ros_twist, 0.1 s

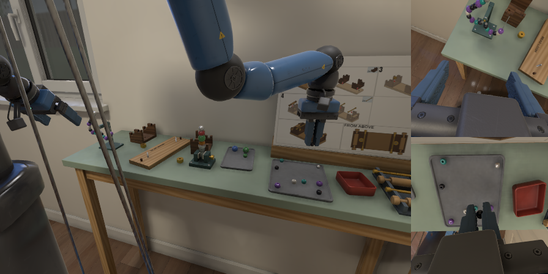R 244 -619 940, 0 0 -100, -27 -96 0, 13. L 372 127 1008, 67 -15 -73, -22 -98 0, 94. Base. Camera -312 -246 1197, 92 -10 -37, -11 -99 -2

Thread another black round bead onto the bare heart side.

right_twist: {linear: {x: 0.107, y: 0.156, z: 0.143}, angular: {x: 0.00, y: 0.00, z: 0.00}}
right_gripper: {position: 0.000}
left_twist: {linear: {x: 0.000, y: 0.000, z: 0.000}, angular: {x: 0.00, y: 0.00, z: 0.00}}
left_gripper: {position: 0.094}
cmd_vel: {linear: {x: 0.000, y: 0.000}, angular: {z: 0.00}}
